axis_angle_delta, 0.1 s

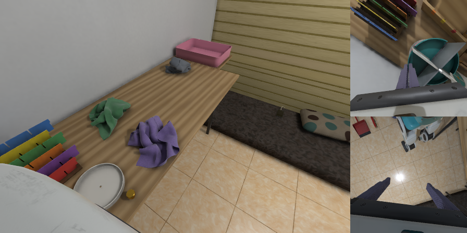R 311 -290 344, 0 0 -100, 58 81 0, 128. L -60 802 200, 4 4 -100, -81 -59 -6, 4. Base. Camera 144 38 583, 64 33 -69, 46 -89 0

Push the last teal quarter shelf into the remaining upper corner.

right position: 0.0 0.0 0.0
left position: -0.9 -0.4 -0.3; rotation: -0.04 -0.31 0.95 0.5; gripper: 0.0
base: 0.0 0.0 0.0
